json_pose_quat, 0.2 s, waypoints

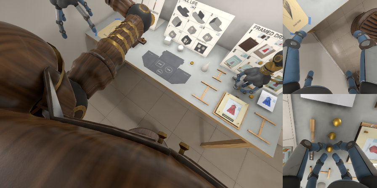R 752 -406 30, 0 0 -100, -67 74 0, 36, tips 0 -30 177, 26 0 176, 0 25 176, -26 0 176. L 501 639 318, 0 0 -100, 0 -100 0, 195, tips 0 110 179, 110 0 179, 0 -110 179, -110 0 179. Base. Camera 93 27 737, 38 20 -90, 45 -89 0
{"right": {"position": [0.752, -0.406, 0.030], "rotation": [0.000, -0.358, 0.934, -0.001], "gripper": 0.036, "thumb": [0.000, -0.030, 0.177], "index": [0.026, 0.000, 0.176], "middle": [0.000, 0.025, 0.176], "ring": [-0.026, 0.000, 0.176]}, "left": {"position": [0.501, 0.639, 0.318], "rotation": [0.000, 1.000, 0.000, -0.001], "gripper": 0.195, "thumb": [0.000, 0.110, 0.179], "index": [0.110, 0.000, 0.179], "middle": [0.000, -0.110, 0.179], "ring": [-0.110, 0.000, 0.179]}, "base": [0.000, 0.000, 0.000]}

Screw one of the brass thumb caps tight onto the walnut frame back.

{"right": {"position": [0.753, -0.406, 0.020], "rotation": [0.001, -0.358, 0.934, -0.001], "gripper": 0.042, "thumb": [0.000, -0.032, 0.179], "index": [0.032, 0.000, 0.179], "middle": [0.000, 0.032, 0.179], "ring": [-0.032, 0.000, 0.179]}, "left": {"position": [0.501, 0.639, 0.317]}}
